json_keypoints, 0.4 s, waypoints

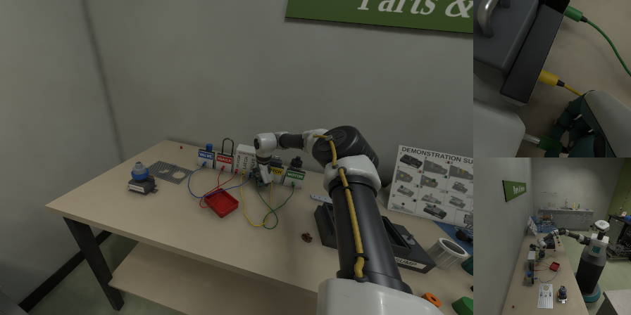R 509 -591 20, 51 10 -86, -78 -37 -51, 1, tips 17 35 106, 19 57 108, 6 45 63, -10 43 56, -22 42 51. Base. Head -43 20. Camera 156 -70 464, 61 -64 -47, -67 -73 12
{"arm": {"points": [448.4, -603.7, 122.7, 517.1, -587.3, 25.2, 501.1, -594.9, 14.8], "thumb": [16.8, 35.4, 105.6], "index": [19.0, 56.8, 107.7], "middle": [6.3, 45.2, 62.8], "ring": [-10.4, 43.1, 55.7], "little": [-21.9, 41.8, 51.0]}, "base": [0.0, 0.0, 0.000], "head": [-0.751, 0.348]}

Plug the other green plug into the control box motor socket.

{"arm": {"points": [452.6, -610.2, 122.8, 521.3, -594.1, 25.2, 505.7, -601.5, 15.1], "thumb": [21.1, 59.6, 89.0], "index": [23.8, 31.7, 89.2], "middle": [6.4, 44.4, 63.3], "ring": [-10.6, 43.5, 55.5], "little": [-21.5, 41.8, 50.9]}, "base": [-0.1, -0.3, 0.000]}
